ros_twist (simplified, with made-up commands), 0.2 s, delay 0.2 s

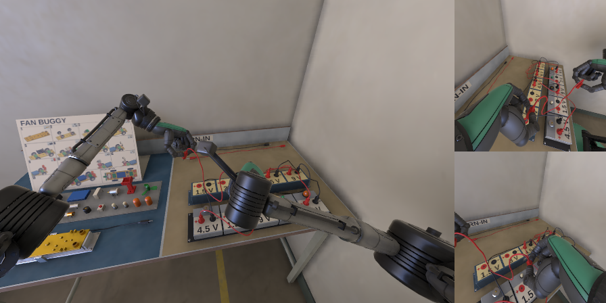R 442 -17 200, 39 35 -85, 75 -65 8, 1, tips 16 34 107, 19 56 108, 6 45 63, -10 43 56, -22 42 50. L 552 137 208, -53 -34 -77, -64 76 10, 1, tips 21 -35 107, 18 -57 108, 7 -46 62, -10 -44 56, -22 -42 51. Base. Head 0 31. Camera 132 1 541, 80 0 -59, 0 -100 0

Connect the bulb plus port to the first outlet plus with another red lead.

right_twist: {linear: {x: 0.014, y: 0.006, z: -0.144}, angular: {x: 0.21, y: -0.05, z: -0.10}}
right_gripper: {position: 0.000}
right_thumb: {thumb_x: 0.000, thumb_y: 0.015, thumb_z: -0.010}
right_index: {index_x: 0.000, index_y: -0.010, index_z: -0.010}
right_middle: {middle_x: 0.000, middle_y: -0.006, middle_z: 0.005}
right_ring: {ring_x: 0.000, ring_y: 0.000, ring_z: 0.000}
right_little: {little_x: 0.000, little_y: 0.000, little_z: 0.000}
left_twist: {linear: {x: 0.020, y: -0.018, z: -0.140}, angular: {x: -0.19, y: 0.12, z: -0.11}}
left_gripper: {position: 0.000}
left_thumb: {thumb_x: -0.001, thumb_y: -0.025, thumb_z: -0.025}
left_index: {index_x: 0.007, index_y: 0.025, index_z: -0.025}
left_middle: {middle_x: 0.000, middle_y: 0.000, middle_z: 0.000}
left_ring: {ring_x: 0.000, ring_y: 0.000, ring_z: 0.000}
left_little: {little_x: 0.000, little_y: 0.000, little_z: 0.000}
cmd_vel: {linear: {x: 0.000, y: 0.000}, angular: {z: 0.00}}
head: {pan: 0.00, tilt: 0.00}
